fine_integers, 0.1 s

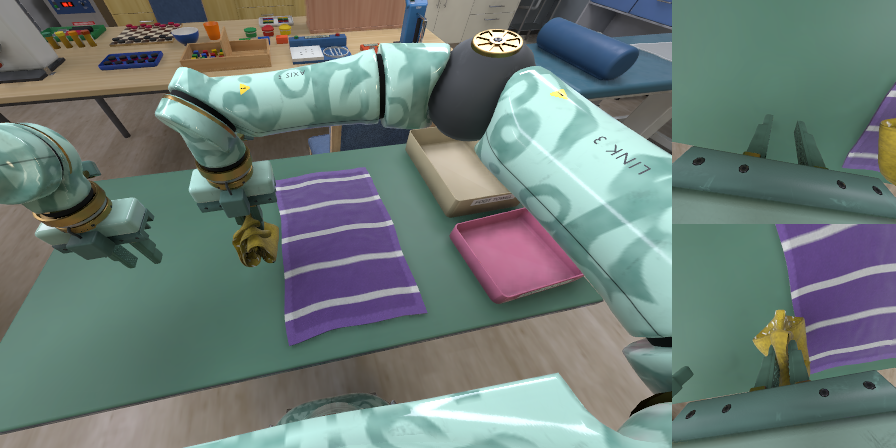R 448 94 953, 0 0 -100, 4 -100 0, 13. L 422 288 932, 1 0 -100, 6 -100 0, 31. Base. Head -9 53. Camera 162 -12 1309, 59 -9 -80, -16 -99 0
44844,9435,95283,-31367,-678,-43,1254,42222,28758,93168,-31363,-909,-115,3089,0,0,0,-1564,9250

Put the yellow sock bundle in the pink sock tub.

44843,9451,95280,-31370,-779,-40,616,42226,28787,93157,-31363,-908,-113,3089,165,-749,68,-1561,9251
